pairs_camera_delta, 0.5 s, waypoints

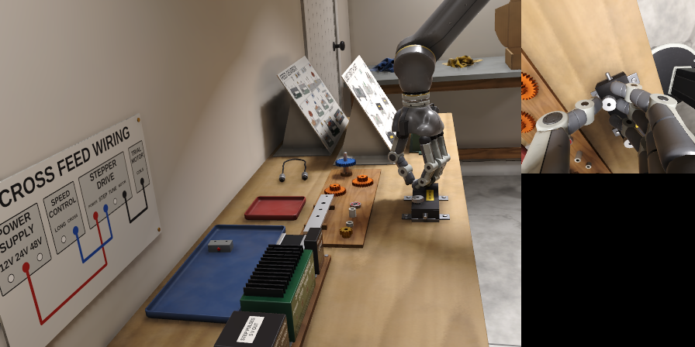R 373 9 1302, 11 94 32, 71 15 -69, 20, tips 0 -21 176, 30 12 176, 0 22 179, -30 13 176. Base. Camera 520, -11 -94 -32

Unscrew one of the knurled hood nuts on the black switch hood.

position x=+1 y=+0 z=-1 rotation rx=+0.9 ry=+7.7 rz=+2.7 grip=+3 thumb thumb_x=+0 thumb_y=-2 thumb_z=+0 index index_x=+0 index_y=+2 index_z=+0 middle middle_x=+0 middle_y=+2 middle_z=+0 ring ring_x=+0 ring_y=+2 ring_z=+0 | base forward=+0 left=+0 turn_left=+0.0
